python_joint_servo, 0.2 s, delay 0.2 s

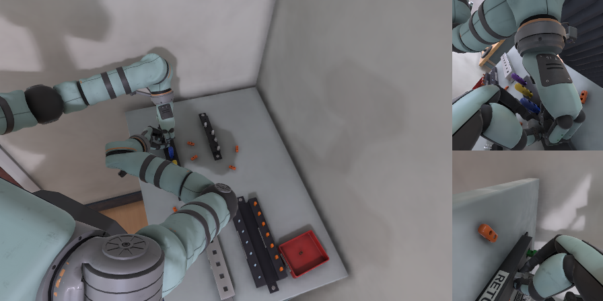R joints 56 22 -79 99 26 -108 70, 484 -33 30, 49 -57 -66, 77 64 1, 0, tips 12 30 104, 14 47 104, 6 37 55. L joints 65 6 -35 51 113 -116 -51, 485 -36 64, 1 1 -100, 67 74 1, 2, tips 12 -28 104, 14 -50 105, 6 -37 57. Torso joints 238. Base. Camera 40 -359 865, 51 15 -85, 41 -91 9
right.servo_j([0.973, 0.381, -1.379, 1.721, 0.457, -1.885, 1.220])
right.gripper.move(0.000)
right.move_thumb(0.012, 0.030, 0.104)
right.move_index(0.014, 0.047, 0.104)
right.move_middle(0.006, 0.037, 0.055)
left.servo_j([1.135, 0.105, -0.615, 0.887, 1.978, -2.025, -0.889])
left.gripper.move(0.002)
left.move_thumb(0.012, -0.028, 0.104)
left.move_index(0.014, -0.050, 0.105)
left.move_middle(0.006, -0.037, 0.057)
torso.move(0.238)
base.move(0.000, 0.000, 0.000)

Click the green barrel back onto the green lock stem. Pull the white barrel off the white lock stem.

right.servo_j([0.971, 0.380, -1.389, 1.704, 0.456, -1.864, 1.218])
right.move_thumb(0.017, 0.061, 0.087)
right.move_index(0.020, 0.020, 0.087)
right.move_middle(0.006, 0.038, 0.053)
left.servo_j([1.131, 0.128, -0.614, 0.944, 1.989, -2.019, -0.820])
left.gripper.move(0.000)
left.move_thumb(0.018, -0.060, 0.087)
left.move_index(0.019, -0.019, 0.088)
left.move_middle(0.006, -0.037, 0.054)
